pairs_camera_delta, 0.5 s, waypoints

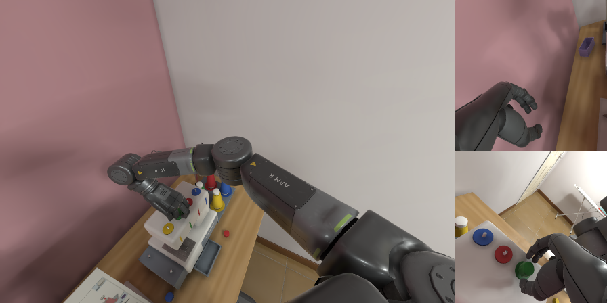R -179 211 539, -1 77 64, 95 20 -23, 37, tips 15 21 124, 23 73 125, 6 73 125, -10 40 66, -21 40 59. L -556 308 251, 0 77 64, 34 61 -72, 28, tips 16 -25 124, 24 -68 125, 7 -68 125, -10 -40 66, -21 -39 59. Base. Camera 781, 0 -77 -64

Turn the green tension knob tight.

R: position x=+1 y=+0 z=+0 rotation rx=+0.2 ry=-45.2 rz=-37.8 grip=+1 thumb thumb_x=+0 thumb_y=-1 thumb_z=+0 index index_x=+0 index_y=+0 index_z=+0 middle middle_x=+0 middle_y=+0 middle_z=+0 ring ring_x=+0 ring_y=+0 ring_z=+0 little little_x=+0 little_y=-1 little_z=+1 | L: position x=+0 y=+0 z=+0 grip=+1 thumb thumb_x=+0 thumb_y=+0 thumb_z=+0 index index_x=+0 index_y=+0 index_z=+0 middle middle_x=+0 middle_y=+1 middle_z=-1 ring ring_x=+0 ring_y=+0 ring_z=-1 little little_x=+0 little_y=+0 little_z=+0 | base forward=+0 left=+0 turn_left=+0.0
